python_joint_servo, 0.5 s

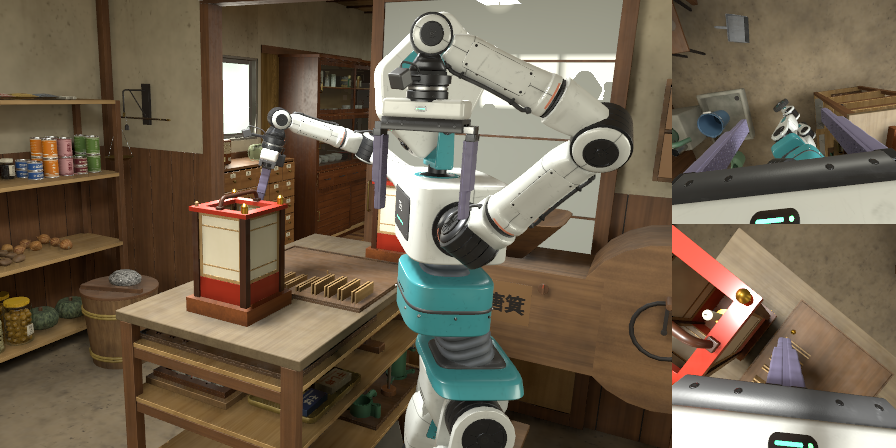R joints 131 64 -114 82 102 -93 17, 513 -444 272, 24 0 -97, -1 -100 0, 0. L joints 38 143 -1 104 -33 115 -111, 179 399 431, 0 0 -100, 87 -50 0, 128. Torso joints 396. Base. Camera 350 1308 604, -4 -97 -22, -100 4 3
right.servo_j([2.290, 1.109, -1.985, 1.439, 1.772, -1.618, 0.303])
right.gripper.move(0.000)
left.servo_j([0.656, 2.493, -0.021, 1.823, -0.569, 2.006, -1.945])
left.gripper.move(0.128)
torso.move(0.396)
base.move(0.000, 0.000, 0.000)

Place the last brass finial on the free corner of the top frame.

right.servo_j([2.125, 1.230, -2.061, 1.481, 1.674, -1.319, 0.229])
right.gripper.move(0.036)
left.servo_j([0.655, 2.493, -0.022, 1.822, -0.569, 2.006, -1.946])
